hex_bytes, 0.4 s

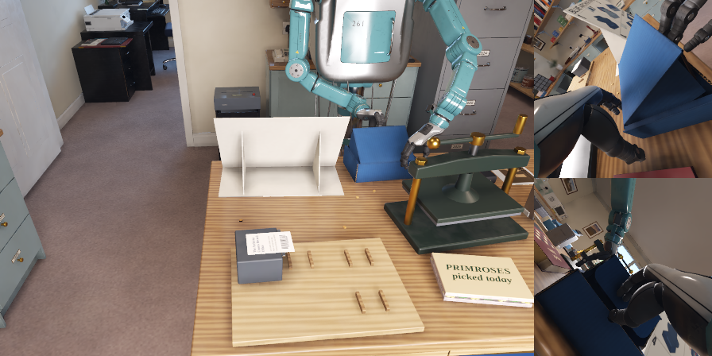R 406 657 1343, 0 62 -78, 26 -76 -60, 28, tips 15 27 125, 21 69 126, 4 70 126. L 510 683 1208, 3 100 2, 89 -4 46, 80, tips 15 0 124, 21 -94 125, 4 -94 126. Base. Camera 755, 0 53 85, 100 1 0

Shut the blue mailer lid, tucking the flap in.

8117AA81C8707DC814AE87FF7EE8007F37FD7FC8007ED7FD8A28577257F78047D42C2800800800800800800800800800800800800
